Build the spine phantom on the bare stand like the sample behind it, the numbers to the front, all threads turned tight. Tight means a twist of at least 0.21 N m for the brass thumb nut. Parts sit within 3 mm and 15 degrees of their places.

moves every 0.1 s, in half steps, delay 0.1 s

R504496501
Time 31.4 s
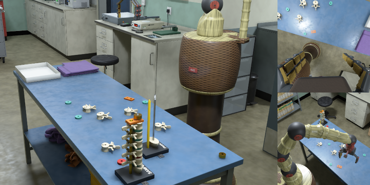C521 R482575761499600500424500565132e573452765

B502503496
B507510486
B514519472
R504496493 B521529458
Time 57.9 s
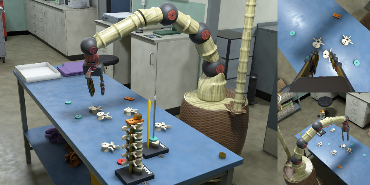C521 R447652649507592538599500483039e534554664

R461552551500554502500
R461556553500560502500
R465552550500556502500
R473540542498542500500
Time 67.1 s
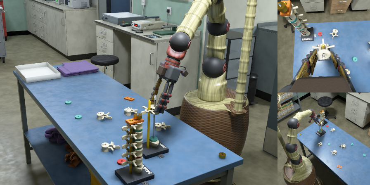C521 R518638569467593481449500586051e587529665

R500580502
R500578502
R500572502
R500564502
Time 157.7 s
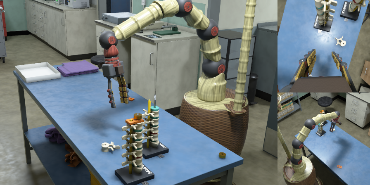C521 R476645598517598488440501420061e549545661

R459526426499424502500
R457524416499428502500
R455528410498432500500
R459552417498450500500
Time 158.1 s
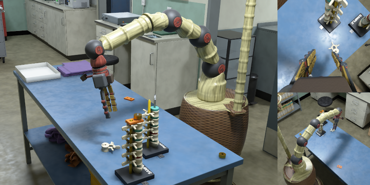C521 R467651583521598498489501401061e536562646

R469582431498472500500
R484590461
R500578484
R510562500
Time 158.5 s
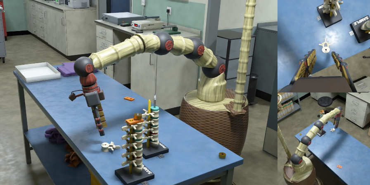C521 R461665568522598504514501401061e527584633

R516556500
R516552498
R516546496
R510528500
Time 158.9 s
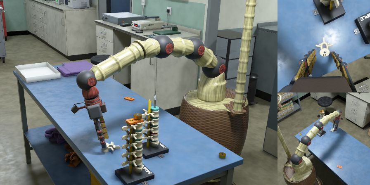C521 R463678567521598503513500401061e527587632

hold
hold
hold
hold
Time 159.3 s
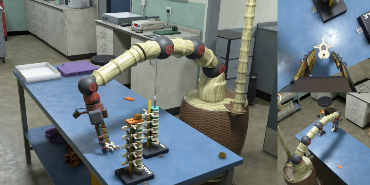C521 R464682567521598503513500401061e528587632

R502498501500500500467
hold
hold
hold
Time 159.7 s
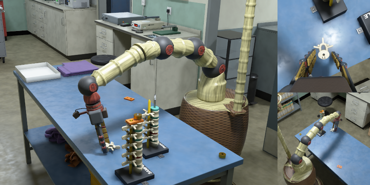C521 R464682567521598503513500401059e528588632

hold
hold
hold
hold
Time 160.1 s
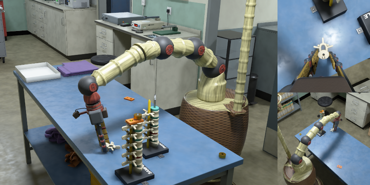C521 R464682567521598503513500401040e528588632

hold
hold
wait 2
R503468503
R503436503
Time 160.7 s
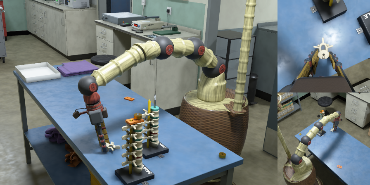C521 R464682567521598503513500401040e528588632

R500396502499504502500
R502378501500512500500
R504374501500536500500
R504380499500560500500
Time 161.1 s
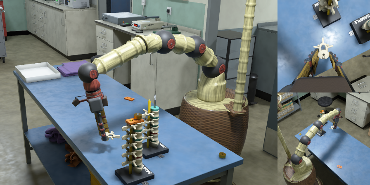C521 R464666567520598502509500400040e530580633

R504386499500574500500
R502386500500578500500
R504392499500580500500
R506396501500580500500
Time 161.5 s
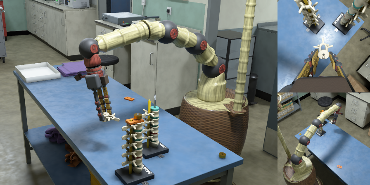C521 R464643566519598492464500407040e533569638

R512400499500578500500
R519406502500578500500
R535410502500574500500
R550414504500572500500
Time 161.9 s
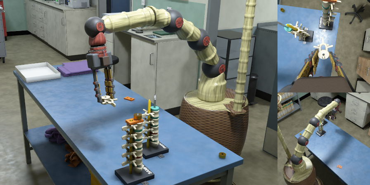C521 R466623565512598483420500439040e540557644

R565428505500572500500
R571446505500574500500
R573464505502574500500
R574476507502576500500
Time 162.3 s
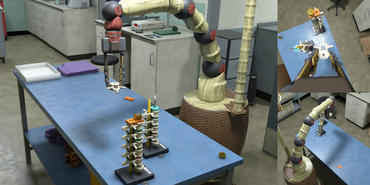C521 R477609565502598479401499486040e554543651

R578488508500578498500
R584494508500580500500
R589496509500580500500
R591500509500578500500
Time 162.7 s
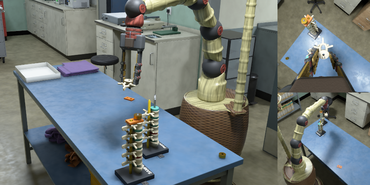C521 R493607566492598481408500538040e570533658

R589502509500576498500
R582502509500568498500
R572500507500550498500
R559500506500530500500
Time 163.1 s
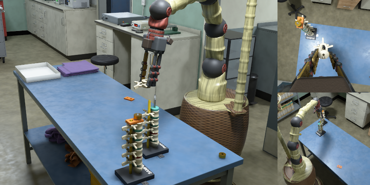C521 R510608568483598487439500579040e582528663

R536500505
hold
R503496503500500498500
hold
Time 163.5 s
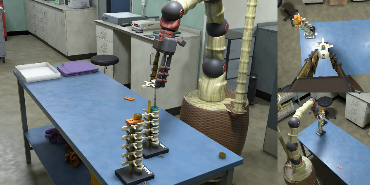C521 R518608568481598490450500586040e586527665

hold
hold
hold
hold
